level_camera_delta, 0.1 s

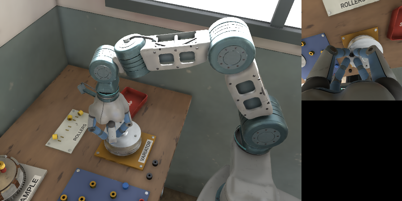R -87 666 545, 0 100 0, 98 0 22, 20, tips 0 -20 158, 20 0 157, 0 20 158, -20 0 158. Camera 764, 4 69 72, 100 -5 0

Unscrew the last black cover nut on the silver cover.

R500504500500500500499t500500500i500500500m500500500r500500500
